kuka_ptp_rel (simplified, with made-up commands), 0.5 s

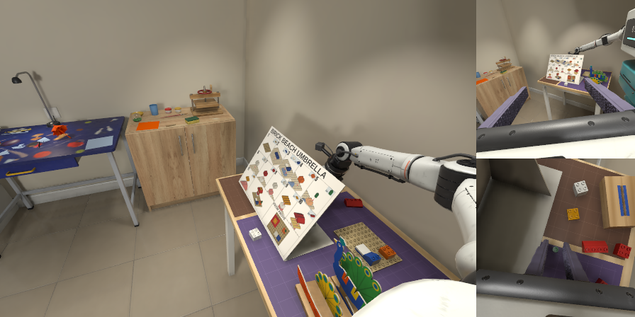R joints 42 75 -57 56 -86 51 -15, 478 -676 58, 38 -6 -92, -16 -99 0, 32. L joints 4 42 34 111 123 -93 134, 377 272 377, 28 -95 -17, -96 -29 4, 128. Torso joints 389. Base. Head -37 32. Camera 142 -54 620, 68 -51 -53, -60 -80 0

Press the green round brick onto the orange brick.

R: PTP_REL {A1 -0.27, A2 -1.03, A3 -0.04, A4 -1.22, A5 0.16, A6 -0.50, A7 -0.88}
